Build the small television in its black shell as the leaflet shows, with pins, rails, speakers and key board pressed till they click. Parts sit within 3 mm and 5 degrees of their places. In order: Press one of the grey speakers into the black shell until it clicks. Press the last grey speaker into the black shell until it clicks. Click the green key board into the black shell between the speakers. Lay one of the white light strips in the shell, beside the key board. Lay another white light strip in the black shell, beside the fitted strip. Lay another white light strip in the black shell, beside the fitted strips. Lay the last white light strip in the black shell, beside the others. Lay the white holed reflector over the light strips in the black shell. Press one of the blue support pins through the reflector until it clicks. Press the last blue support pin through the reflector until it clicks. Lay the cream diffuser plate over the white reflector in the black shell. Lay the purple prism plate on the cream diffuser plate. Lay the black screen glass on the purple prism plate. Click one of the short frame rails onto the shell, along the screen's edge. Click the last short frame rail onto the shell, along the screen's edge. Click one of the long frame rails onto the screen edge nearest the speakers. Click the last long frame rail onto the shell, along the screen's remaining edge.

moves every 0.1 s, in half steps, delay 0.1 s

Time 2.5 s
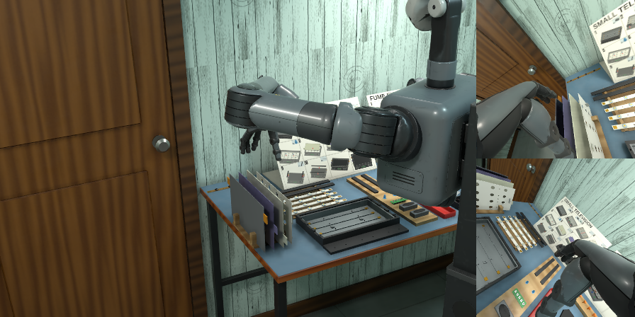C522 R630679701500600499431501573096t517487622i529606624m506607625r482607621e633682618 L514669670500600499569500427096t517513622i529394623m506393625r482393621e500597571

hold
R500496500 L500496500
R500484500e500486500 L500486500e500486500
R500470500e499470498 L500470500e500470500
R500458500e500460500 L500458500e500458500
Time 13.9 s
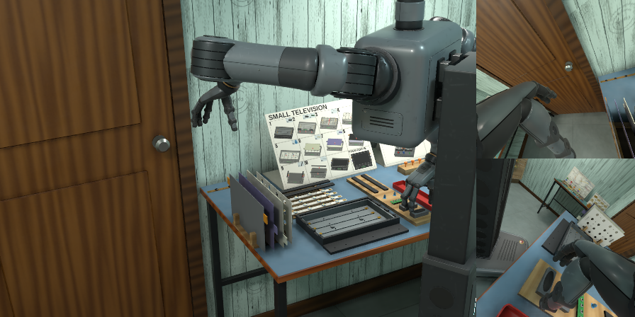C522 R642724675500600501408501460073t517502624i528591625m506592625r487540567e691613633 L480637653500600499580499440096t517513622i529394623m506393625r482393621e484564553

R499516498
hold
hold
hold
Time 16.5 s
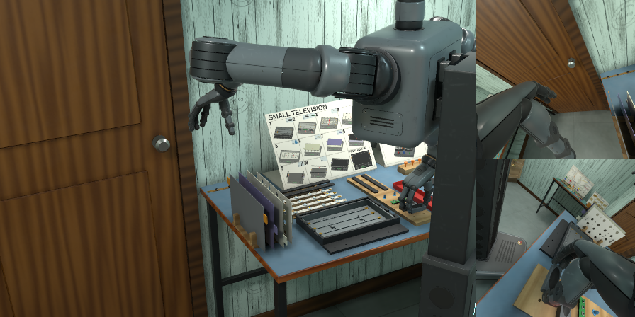C522 R637722672501600500408501462054t516511624i527581625m506581625r487541558e692613632 L477636644500600500580500440096t517513622i529394623m506393625r482393621e484563545

R411480452 L488502458
R408486452 L488502458
R408490452501502502500 L489500457
R410492450 L489498457
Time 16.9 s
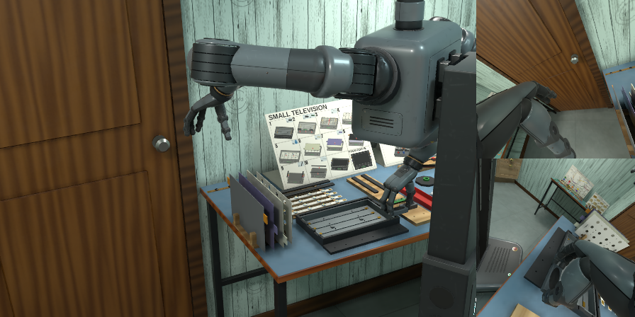C522 R616718660501600500407501462054t516511624i527581625m506581625r486542556e690615628 L475637633500600500580499440096t517513622i529394623m506393625r482393621e486561533

R409494449 L488500455
R409498449e461548468 L490500454
R410500450e455550462 L489500457
R410502450e450548465 L488500458
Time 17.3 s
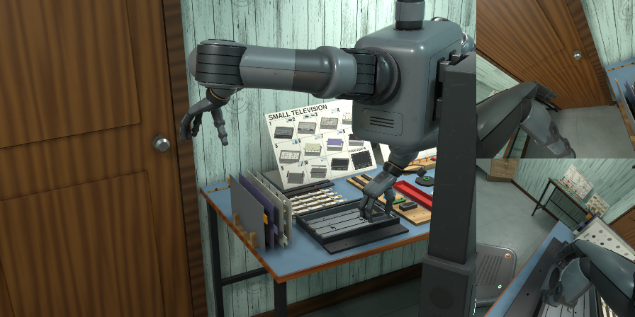C522 R599718650501600500407501462054t516511624i527581625m506581625r486542556e685622623 L473636625501600500580499440096t517513622i529394623m506393625r482393621e488560526

R408504452e446546468 L490500461
R410508450501502502500 L492500469498500501500
R415512454t504534492r500501500 L495500482
R424516458
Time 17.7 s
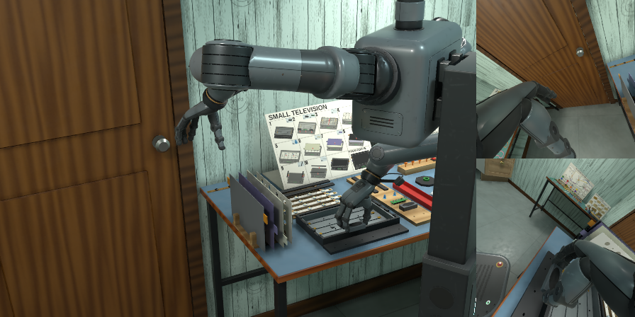C522 R579719639500600501407501463054t516511624i527581625m506581625r486542556e673633616 L471636617500600499580499440096t517513622i529394623m506393625r482393621e491559518

R443520470e460528497
R467522481e479518516
R485514491e495508518 L501500502
hold
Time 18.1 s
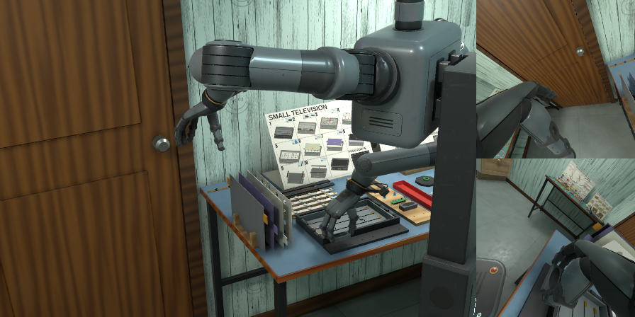C522 R568724633501600501407501463054t517511624i527582625m506581625r486543556e664639615 L471636617500600499580499440096t517513622i529394623m506393625r482393621e491559517

R502500499
hold
hold
hold
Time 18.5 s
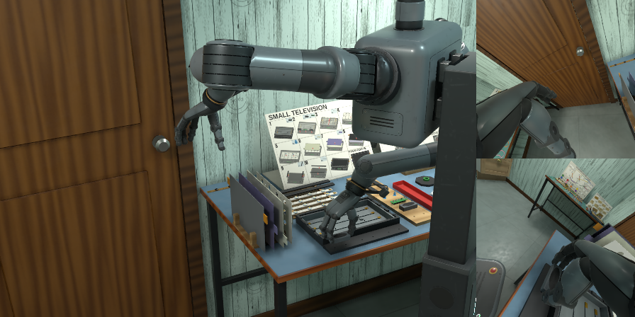C522 R568724633500600501407500463054t517511624i527582625m506581625r486543556e664639616 L471636617500600499580499440096t517513622i529394623m506393625r482393621e491559518

L499500503
L499502503
hold
hold
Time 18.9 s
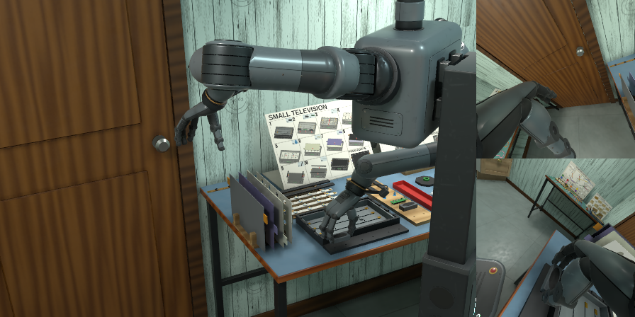C522 R568724633500600501407500463054t517511624i527582625m506581625r486543556e664639616 L471637617500600499580499440096t517513622i529394623m506393625r482393621e491559518

hold
R502512499499498498500
R504524500498498497500
R503522501496498498500
R501514502
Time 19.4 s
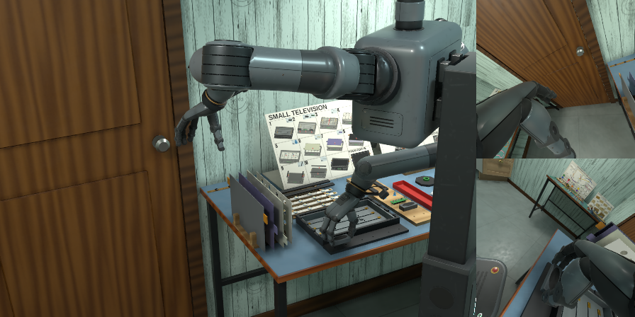C522 R569727633502600500407501462054t517511624i527582625m506581625r486543556e663640618 L471637617500600499580499440096t517513622i529394623m506393625r482393621e491559518

R503512501
R502512499
hold
hold
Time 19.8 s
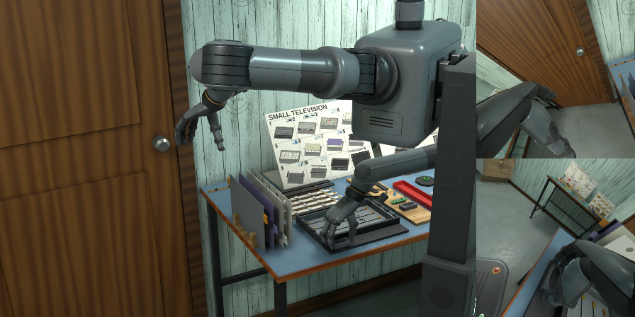C522 R569729633501600499408501462054t517511623i527582625m506581625r486543556e663641619 L471637617500600499580499440096t517513622i529394623m506393625r482393621e491559518

hold
R501512502
R501518502
R503524501
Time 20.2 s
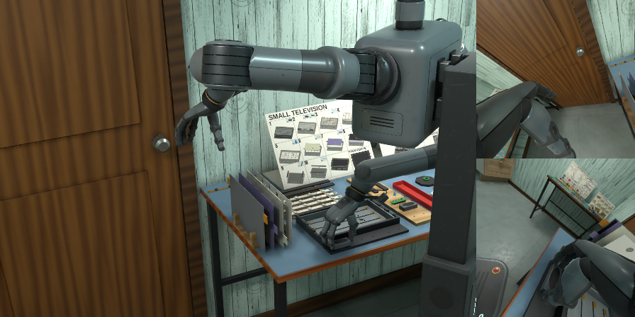C522 R569729633501600499408501462054t517511623i527581625m506581624r486543556e663641619 L471637617500600499580499440096t517513622i529394623m506393625r482393621e491559518

R503530501
R503532501
R504534502
hold
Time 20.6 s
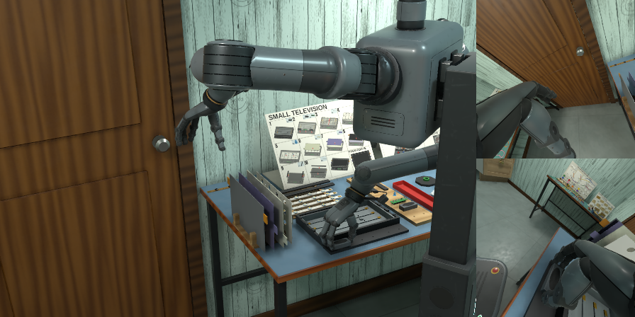C522 R568730633501600499407500462054t517509623i527580624m506579623r486543556e662641619 L471637617500600499580500440096t517513622i529394623m506393625r482393621e491559518

hold
R507522503
R507514503
R506506501
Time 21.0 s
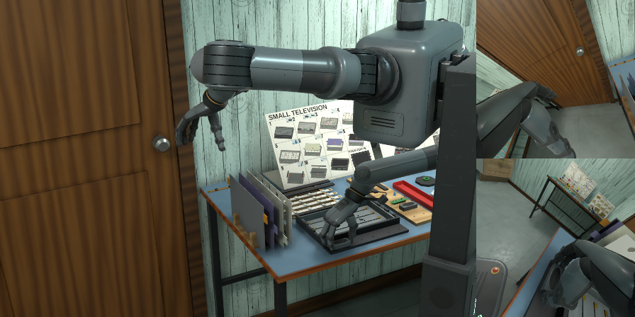C522 R568730633501600499407500462054t517509623i527580625m506579624r486543556e662641619 L471637617500600499580499440096t517513622i529394623m506393625r482393621e491559518

R506500501
hold
Rt502535493
hold
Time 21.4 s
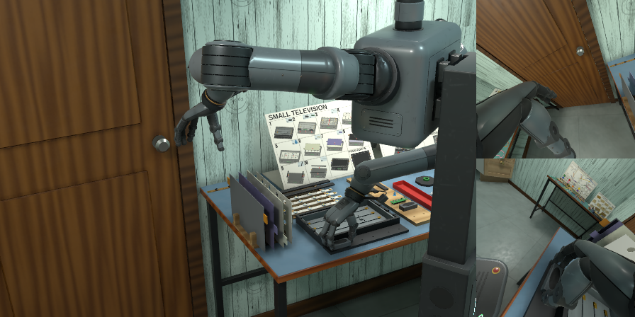C522 R569730633501600499408501462054t517510623i527581625m506580624r486543556e663641619 L470637617500600499580499440096t517513622i529394623m506393625r482393621e491559518

hold
R503502501t502526496i499487498m500487497
Rt500509500i500496500m500495500
Rt500499500i500501500m500501500
Rt500499500i500501500m500501500
Rt500499500i500502500m500501500
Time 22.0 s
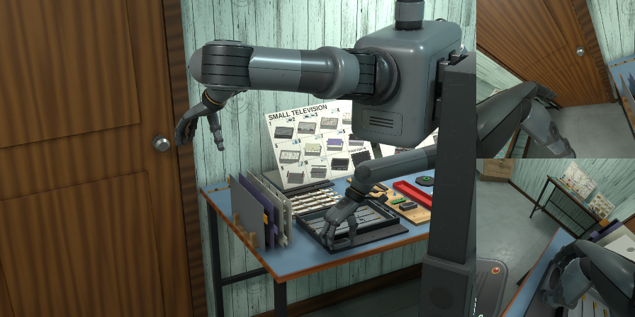C522 R569730633501600499407501462057t517509623i527583625m506582624r486543556e663641619 L471637617500600499580499440096t517513622i529394623m506393625r482393621e491559518

Rt500498500i500502500m500501500
Rt500494500i500505500m500505500r500499502
Rt500491500i501511500m500511500r500499505
Rt500494500i501508500m500510500r500499505
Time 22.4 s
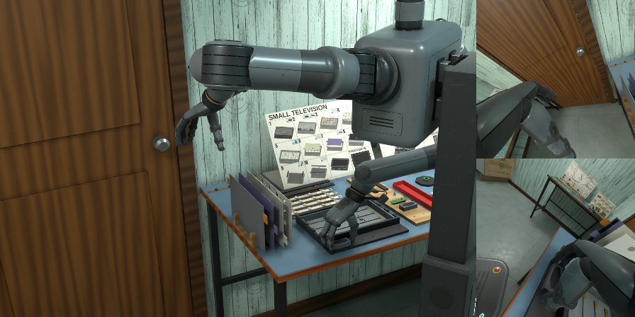C522 R569730633502600499408501462066t517505623i527587625m506586624r486542557e663641619 L471637617500600499580499440096t517513622i529394623m506393625r482393621e491559518

Rt500498500i500503500m500504500r500499505
Ri500499500r500499505
Rr500499504
R500494500m500499500r500499503
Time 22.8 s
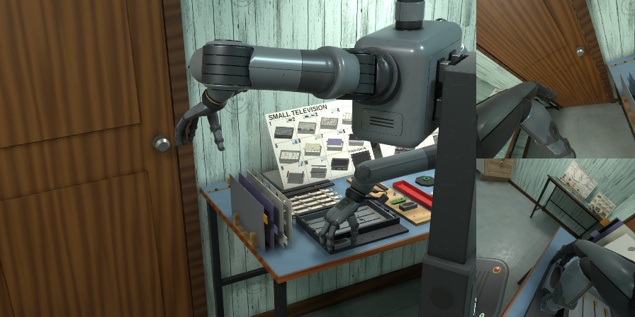C522 R569730633502600499408501462075t517501623i528593625m506593624r487541565e663641619 L471637617500600499580499440096t517513622i529394623m506393625r482393621e491559518

R501476502
R508458505e516488488
R530450521
R553456540
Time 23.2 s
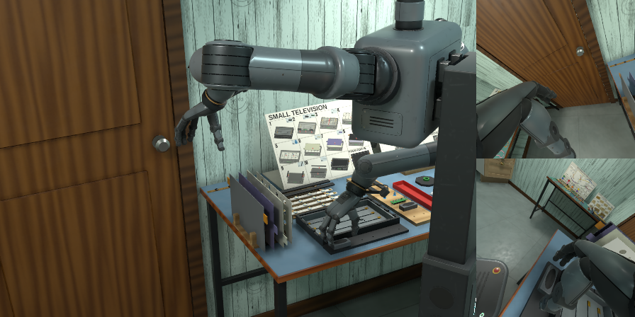C522 R572722635502600499407501462075t517501623i528593625m506592624r487540566e667638618 L471637617500600499580499440096t517513622i529394623m506393625r482393621e491559518

R569468553
R578478560e556460533
R580484563500498500500e552456534
R579488561e548454536
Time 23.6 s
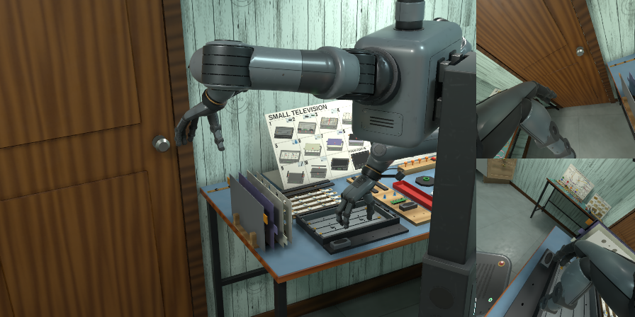C522 R587716648501600499408501461075t517501623i528593625m506592624r487540566e679629625 L471637617500600499580499440096t517513622i529394623m506393625r482393621e491559518

R579492561e545454538
R579496561e540454537
R582498562e534456535
R583500564e529458531
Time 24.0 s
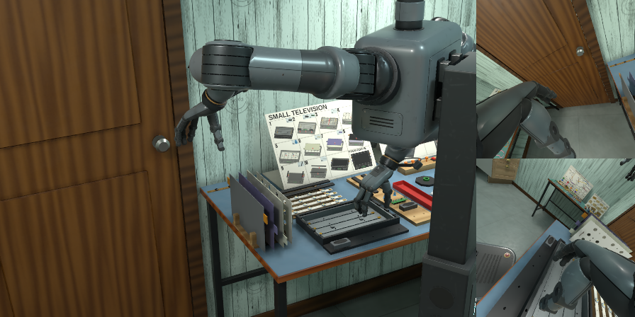C522 R602715659501600499408501461075t517501623i528593625m506592624r487540566e686622631 L471637617500600499580499440096t517513622i529394623m506393625r482393621e491559518

R580504563e523464528
R582506562e516470525
R582508562e510478520
R579510561502498499500
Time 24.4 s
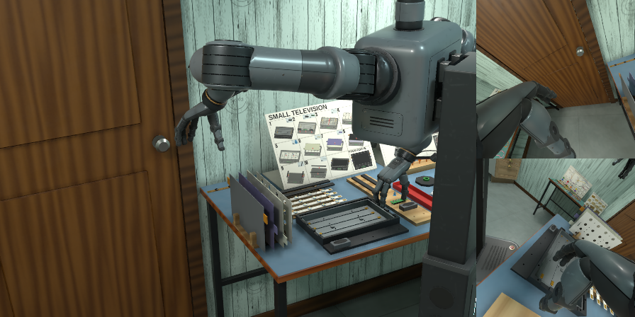C522 R622716675501600500408501461075t517501623i528593625m506592624r487540566e691613638 L471637617500600499580499440096t517513622i529394623m506393625r482393621e491559518

R574514557
R566518553
R548522538
R528522522
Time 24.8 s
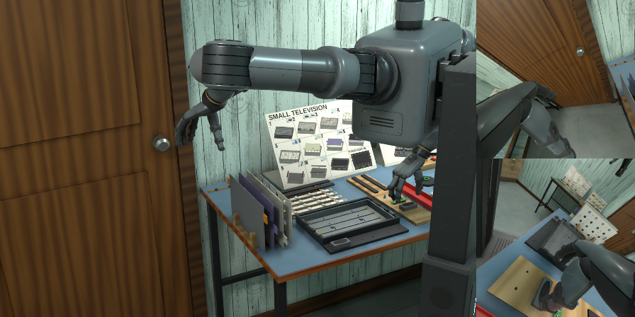C522 R635719685501600500408501461075t517501623i528593625m506592624r487540566e691612641 L471637617500600499580499440096t517513622i529394623m506393625r482393621e491559518

R513514509
R504504502500500500500
hold
hold
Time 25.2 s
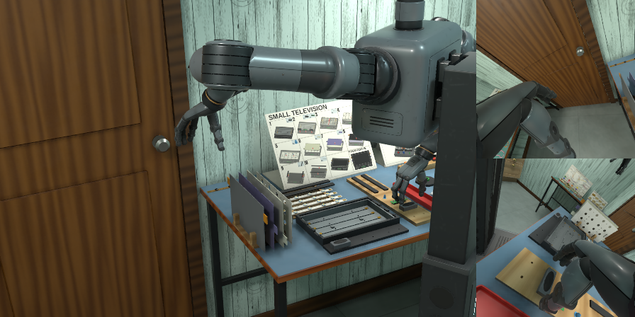C522 R637721687500600500408500460075t517501623i528593625m506592624r487540566e690614643 L471637617500600499580499440096t517513622i529394623m506393625r482393621e491559518

R497518499
R494536502
R497536502501500502500
R498526501
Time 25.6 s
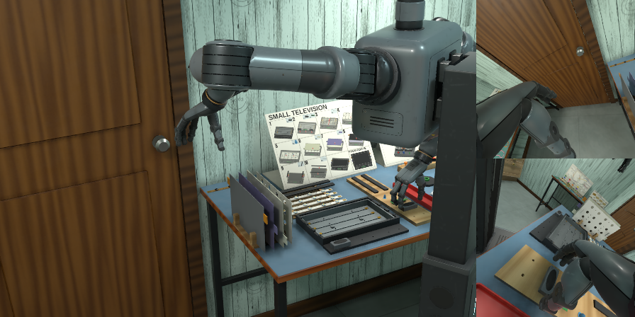C522 R637726687500600500408500460075t517501623i528593625m506592624r487540566e688617643 L471637617500600499580499440096t517513622i529394623m506393625r482393621e491559518

R500514500
hold
hold
hold
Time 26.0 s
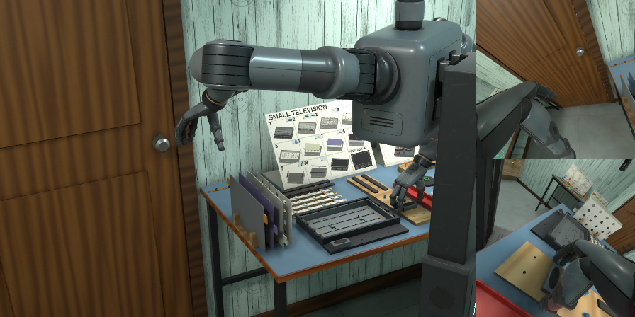C522 R637728687500600501408500460075t517501623i528593625m506592624r487540566e686619644 L471637617500600499580499440096t517513622i529394623m506393625r482393621e491559518

R501498497t500504500i500499500m500497500
R501498497502500499500t500506500i500496500m500495500
R502500499m500495500
Rt500505500i500496500m500495500
Rt500505500i500496500m500495500
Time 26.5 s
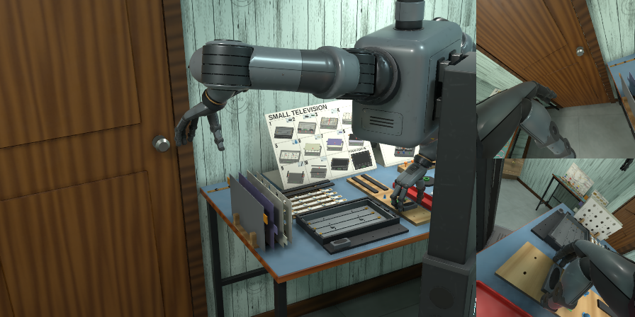C522 R637728687500600501408501460065t517506623i527589625m506587624r487540566e687619643 L471637617500600499580499440096t517513622i529394623m506393625r482393621e491559518

Rt500505500i500496500m500495500
Rt500505500i500496500m500495500
Rt500499500i500496500m500501500
Ri500496500m500501500
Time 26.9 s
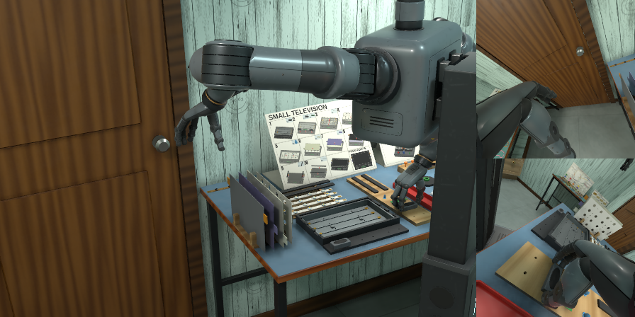C522 R637728687500600501408501460058t517510623i527585625m506584625r487540566e687619643 L471637617500600499580499440096t517513622i529394623m506393625r482393621e491559518

Rt500506500i500499500m500497500
Rt501520498i500494499m500490498r500500498
Rt502532495i499488499m500485497r500500497
Rt503533493i499484498m500483496r500500497
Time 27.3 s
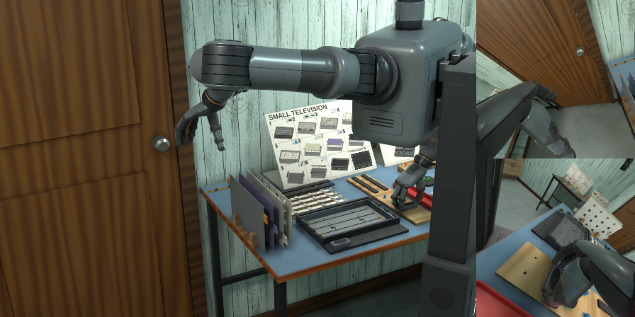C522 R637728687500600501408501460056t517511623i527583625m506583625r487540566e687619643 L471637617500600499580499440096t517513622i529394623m506393625r482393621e491559518

Rt503534493i499483498m500482496r500500497
Rm500481496r500500497
R500498500r500500497
R500490500t503534492m500482496r500500497
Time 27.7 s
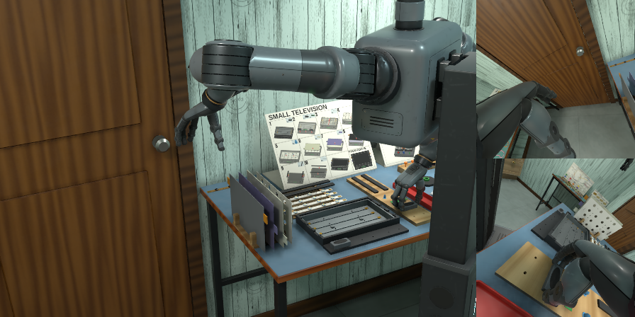C522 R637728687500600501408501460054t516512624i527583625m506582625r487540561e687619643 L471637617500600499580499440096t517513622i529394623m506393625r482393621e491559518

R498480497
R489466483r500501498
R478458464500502500500
R462462439
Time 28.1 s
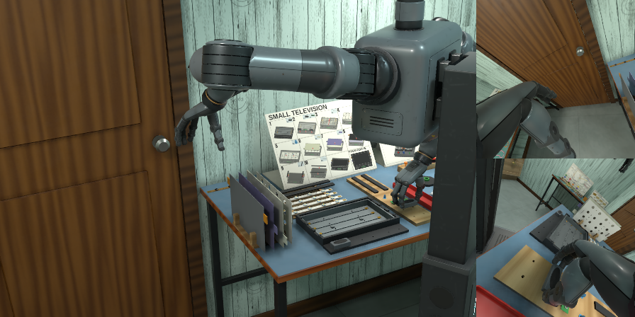C522 R635723685500600501408501460054t516512624i527583625m506582625r487541558e690614640 L471637617500600499580499440096t517513622i529394623m506393625r482393621e491559518

R450472416r500501499
R442486409498502501500
R441496410
R446508414
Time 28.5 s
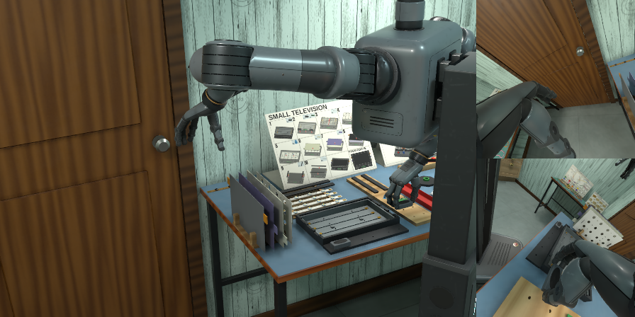C522 R625718667501600501408501462054t516512624i527583625m506582625r487542557e692612632 L471637617500600499580499440096t517513622i529394623m506393625r482393621e491559518

R451518422501502502500
R464524442
R477524467
R491516486
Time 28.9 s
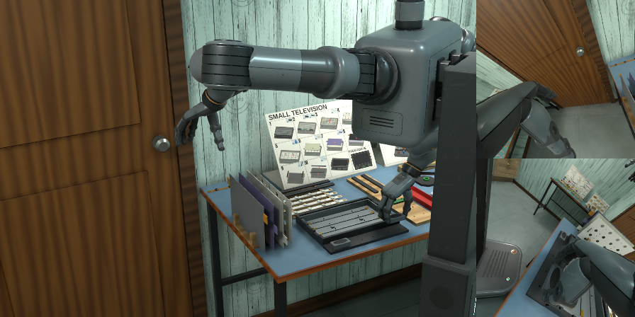C522 R616721653500600501407501463054t516512624i527583625m506582625r487542557e690615626 L471637617500600499580499440096t517513622i529394623m506393625r482393621e491559518

hold
hold
R500500500
R500502500
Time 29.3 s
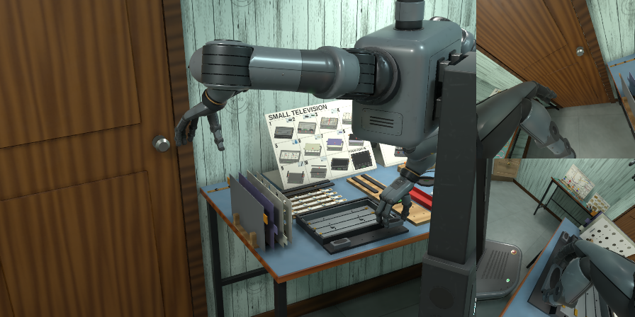C522 R615724652500600501407500463054t516512624i527583625m506582625r487542557e689616626 L471637617500600499580499440096t517513622i529394623m506393625r482393621e491559518

R503512501499500498500
R506520501
R503518501499498498500
R501514502
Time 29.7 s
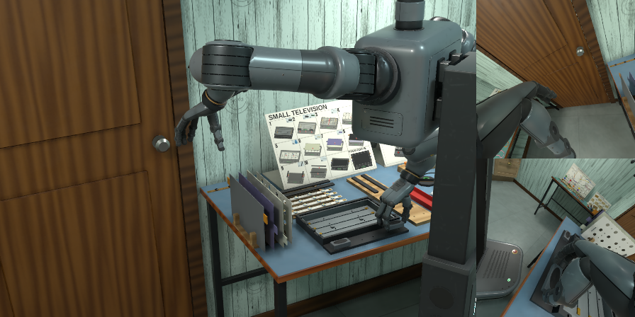C522 R616727652501600501407501463054t516512624i527583625m506582625r487542557e688618627 L471637617500600499580499440096t517513622i529394623m506393625r482393621e491559518

R501512502
R500510500
R500506500
hold
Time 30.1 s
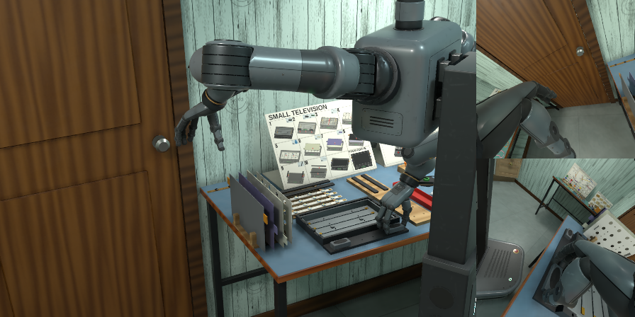C522 R616729652501600500408501462054t516512624i527583625m506582625r487542557e688619627 L471637617500600499580499440096t517513622i529394623m506393625r482393621e491559518

hold
hold
R500510500
R500518500
R503524501
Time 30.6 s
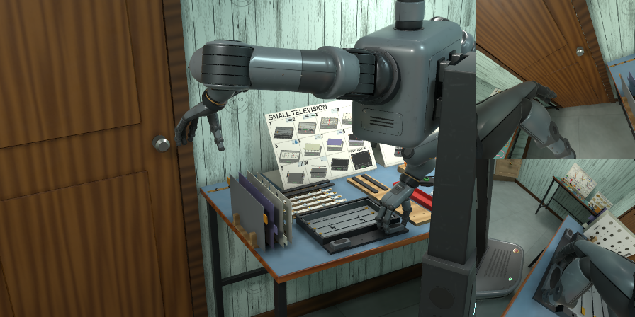C522 R615729652501600501408501462054t516512624i527582625m506582624r487542557e687619628 L471637617500600499580499440096t517513622i529394623m506393625r482393621e491559518

R503528501
R503530501
R504532502
hold
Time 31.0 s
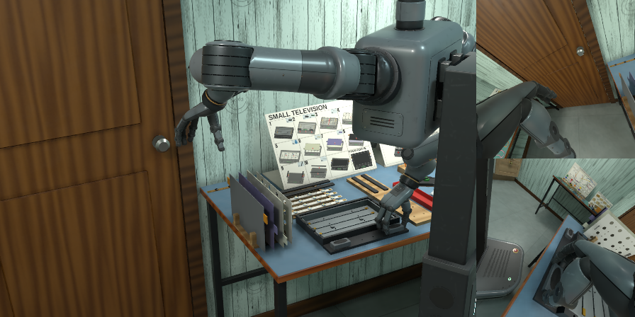C522 R615730652501600501408501462054t516511623i527581624m506581623r487542557e687620628 L471637616500600499580499440096t517513622i529394623m506393625r482393621e491559518

hold
R506520501
R506512501
R504504502e497502492
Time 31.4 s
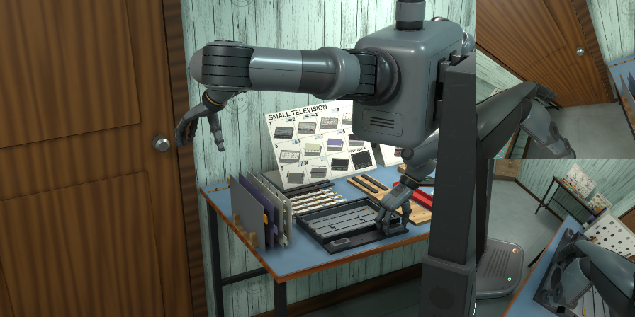C522 R615730652501600501408501462054t516511623i527581624m506581623r487542557e687620628 L471637617500600499580499440096t517513622i529394623m506393625r482393621e491559518

R504500502
R504500502 L501498502
R503500501
hold
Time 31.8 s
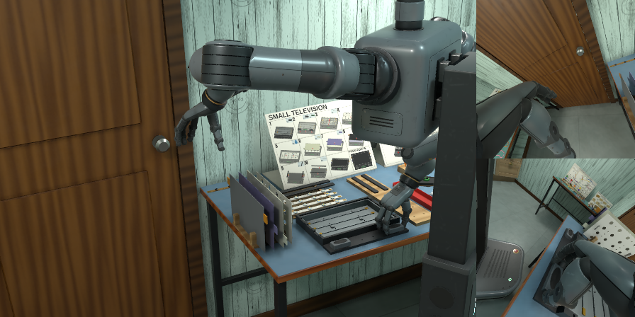C522 R615729652501600500408501462054t516512623i527582625m506582624r487542557e687619627 L471637617500600499580499440096t517513622i529394623m506393625r482393621e491559518

hold
Rt501518498i499492500m500491499
Rt501500500i500499500m500499500
Rt500499500i500501500m500501500
Rt500499500i500501500m500501500
Rt500498500i500502500m500501500
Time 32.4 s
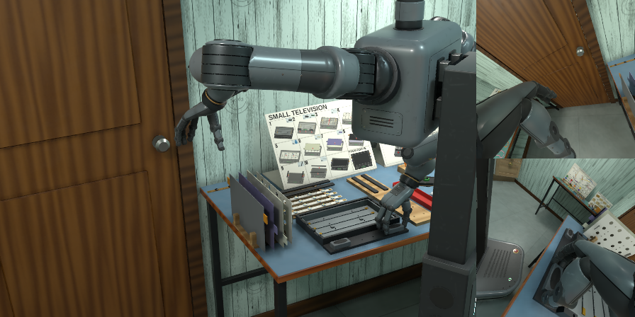C522 R615729652501600500408501462058t516509623i527584625m506584624r487542557e687619627 L471637617500600499580499440096t517513622i529394623m506393625r482393621e491559518

Rt500498500i500502500m500502500
Rt500492500i501508500m500508500r500499503
Rt500492500i501509500m500512500r500499505
Ri501505500m500507500r500498506
Rt500498500i500500499m500501500r500499506
